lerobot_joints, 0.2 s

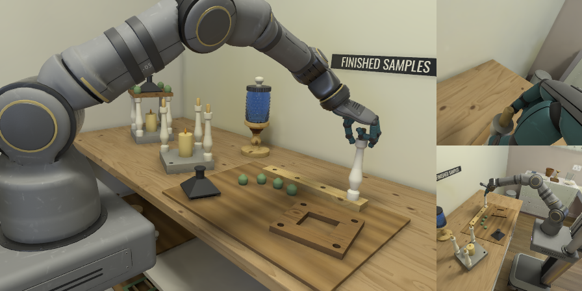R joints 27 52 32 66 108 -51 -63, 676 -162 992, 42 8 -91, 17 -99 0, 16, tips 13 19 104, 13 60 105, 6 37 62. Torso joints 578. Base. Camera -38 -480 1199, 63 72 -30, 76 -65 2
{"j1.pos": 26.6, "j2.pos": 51.5, "j3.pos": 31.9, "j4.pos": 66.0, "j5.pos": 107.5, "j6.pos": -51.3, "j7.pos": -62.7, "grip.pos": 20, "thumb_x.pos": 12.6, "thumb_y.pos": 19.2, "thumb_z.pos": 104.5, "index_x.pos": 12.7, "index_y.pos": 59.8, "index_z.pos": 105.3, "middle_x.pos": 5.6, "middle_y.pos": 36.7, "middle_z.pos": 62.2, "t1.pos": 577.5, "forward.pos": 0.0, "left.pos": 0.0, "turn_left.pos": 0.0}

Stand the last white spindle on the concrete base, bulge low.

{"j1.pos": 26.6, "j2.pos": 51.5, "j3.pos": 31.9, "j4.pos": 66.0, "j5.pos": 107.5, "j6.pos": -51.3, "j7.pos": -62.7, "grip.pos": 18, "thumb_x.pos": 12.6, "thumb_y.pos": 21.7, "thumb_z.pos": 104.4, "index_x.pos": 12.7, "index_y.pos": 56.7, "index_z.pos": 105.2, "middle_x.pos": 4.6, "middle_y.pos": 36.7, "middle_z.pos": 62.2, "t1.pos": 577.5, "forward.pos": 0.0, "left.pos": 0.1, "turn_left.pos": 0.0}
